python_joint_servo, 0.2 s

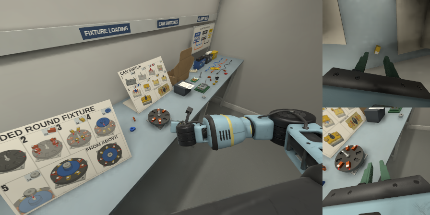R joints 84 41 -99 114 14 -85 -78, 534 -213 94, 78 -23 -58, -28 -96 0, 20. L joints 96 70 -102 69 89 -70 11, 456 617 60, 3 9 -100, -21 97 9, 44. Torso joints 498. Base. Head -12 40. Camera 122 -18 573, 75 -16 -64, -21 -98 0
right.servo_j([1.468, 0.717, -1.723, 1.996, 0.244, -1.490, -1.360])
right.gripper.move(0.020)
left.servo_j([1.672, 1.229, -1.786, 1.199, 1.556, -1.229, 0.200])
left.gripper.move(0.044)
torso.move(0.498)
base.move(0.000, 0.000, 0.000)
head.move(-0.210, 0.696)

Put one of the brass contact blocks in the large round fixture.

left.servo_j([1.664, 1.231, -1.786, 1.203, 1.554, -1.218, 0.201])
head.move(-0.209, 0.697)
